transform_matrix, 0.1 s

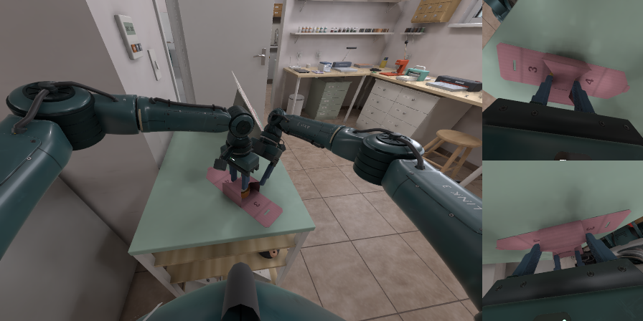R 516 -36 50, -47 44 -76, -69 -72 1, 86. L 474 5 61, 1 0 -100, 70 71 0, 39. Base. Head 0 39. Camera 114 0 439, 78 0 -63, 0 -100 0
right matrix: 0.543 -0.692 -0.475 0.516 -0.534 -0.722 0.440 -0.036 -0.648 0.015 -0.762 0.050; gripper: 0.086
left matrix: -0.713 0.701 0.008 0.474 0.701 0.713 -0.002 0.005 -0.007 0.004 -1.000 0.061; gripper: 0.039
base: 0.000 0.000 0.000
head: -0.002 0.680

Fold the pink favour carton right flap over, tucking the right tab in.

right matrix: 0.545 -0.689 -0.477 0.515 -0.535 -0.724 0.435 -0.037 -0.645 0.019 -0.764 0.044; gripper: 0.081
left matrix: -0.712 0.702 0.004 0.474 0.702 0.712 0.002 0.005 -0.002 0.004 -1.000 0.059; gripper: 0.035
head: 0.000 0.681
